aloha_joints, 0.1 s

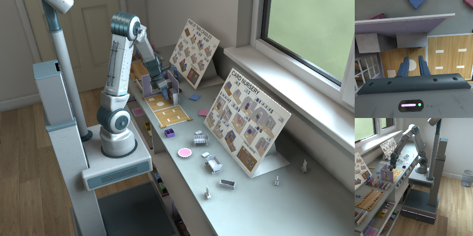R joints -21 15 25 130 -35 29 73, 380 252 772, 25 1 -97, 2 -100 0, 23. Torso joints 341. Base. Camera -110 -1229 1710, 29 77 -57, 92 -38 -5
[-0.358, 0.270, 0.444, 2.273, -0.608, 0.515, 1.279, 0.21, 0.341, 0.000, 0.000, 0.000]

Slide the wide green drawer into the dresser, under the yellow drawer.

[-0.328, 0.211, 0.484, 2.270, -0.524, 0.564, 1.209, 0.21, 0.341, 0.000, 0.000, 0.000]
